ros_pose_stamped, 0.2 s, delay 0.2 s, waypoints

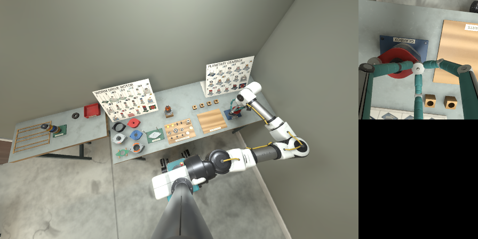R 348 -590 99, 0 0 -100, 45 89 0, 20, tips 0 -18 198, 15 8 199, -13 8 198. Base. Camera 85 -30 1009, 34 -11 -93, -33 -94 -1
pose: {position: {x: 0.3480, y: -0.5897, z: 0.0987}, orientation: {x: 0.232, y: 0.973, z: 0.001, w: 0.002}}
gripper: {position: 0.0201}
thumb: {thumb_x: 0.0000, thumb_y: -0.0178, thumb_z: 0.1977}
index: {index_x: 0.0145, index_y: 0.0085, index_z: 0.1986}
middle: {middle_x: -0.0126, middle_y: 0.0078, middle_z: 0.1982}
base: {forward: 0.0000, left: 0.0000, turn_left: 0.000}

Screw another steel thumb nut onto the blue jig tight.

pose: {position: {x: 0.3480, y: -0.5896, z: 0.0983}, orientation: {x: 0.693, y: 0.721, z: 0.000, w: 0.001}}
gripper: {position: 0.0052}
thumb: {thumb_x: 0.0000, thumb_y: -0.0085, thumb_z: 0.1947}
index: {index_x: -0.0025, index_y: 0.0004, index_z: 0.1926}
middle: {middle_x: 0.0012, middle_y: -0.0010, middle_z: 0.1924}
base: {forward: -0.0001, left: 0.0004, turn_left: 0.000}
